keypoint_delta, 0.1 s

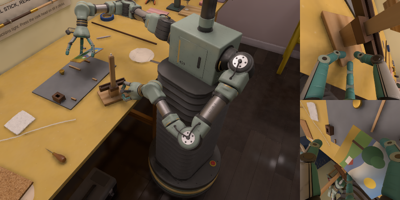R -388 773 1123, -7 81 -58, 71 45 53, 142, tips 0 -82 146, 75 40 142, -62 34 147. L -134 882 927, -62 57 54, -42 -82 38, 24, tips 0 20 147, 17 -10 147, -17 -10 147. Base. Camera 921, 0 71 70, 100 0 0

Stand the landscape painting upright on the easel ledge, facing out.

R525481472500538536547450447t500500500i486497504m517498502 L500502500497498501502506498t500500500i502497501m499496502 B500500500
